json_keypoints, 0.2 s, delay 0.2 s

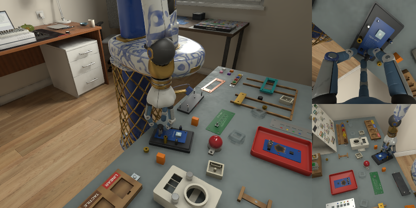R 318 -224 59, -2 1 -100, 57 -82 -2, 29, tips 0 -27 147, 18 9 150, -18 9 149. Base. Camera 709 -555 480, -65 52 -56, 63 78 -2
{"arm": {"points": [320.2, -225.5, 178.5, 304.5, -204.2, 59.0, 332.3, -244.5, 58.1], "thumb": [0.0, -27.5, 146.6], "index": [17.6, 9.1, 149.5], "middle": [-18.0, 9.3, 148.7]}, "base": [0.0, 0.0, 0.000]}

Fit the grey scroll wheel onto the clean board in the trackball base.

{"arm": {"points": [320.4, -225.8, 166.4, 305.5, -205.8, 46.8, 331.2, -243.4, 46.0], "thumb": [0.0, -27.1, 146.6], "index": [15.2, 8.2, 148.3], "middle": [-15.6, 9.0, 148.0]}, "base": [-0.1, -0.1, 0.000]}
